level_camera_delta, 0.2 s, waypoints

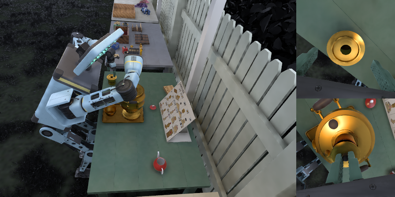R -34 795 1078, 1 100 0, 99 -1 -17, 12. L -254 1026 1475, 0 100 0, 57 0 -82, 110. Base. Camera 1155, 6 67 74, 100 -9 0

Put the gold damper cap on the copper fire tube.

R499513499500500500488 L500500500 B500500500
